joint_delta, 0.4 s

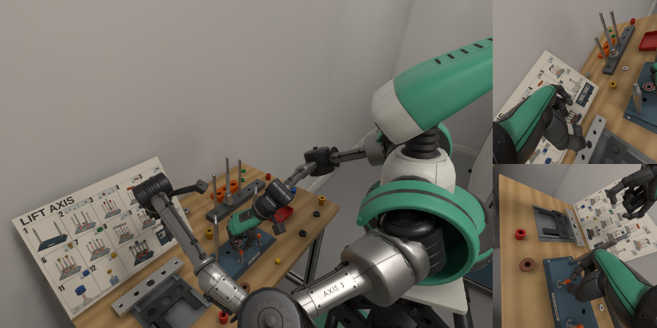R joints 71 5 -78 100 31 -84 52, 437 159 854, 4 -7 -100, 84 54 0, 3, tips 16 33 124, 16 57 126, 6 45 63, -10 43 56, -22 42 51. L joints 76 55 -51 85 89 -73 -23, 600 268 964, 0 -1 -100, -71 71 -1, 27, tips 16 -18 106, 16 -76 107, 6 -44 74, -10 -41 66, -21 -39 60. Torso joints 211. Base. Camera 160 678 1498, 39 -77 -51, -89 -46 1

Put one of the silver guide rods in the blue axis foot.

R538563571594577433478516t499491500i499513500m500498508r500497505l501497507 L499505504491506496486501t500500500i500500500m500500500r500500499l500500500 B500500500
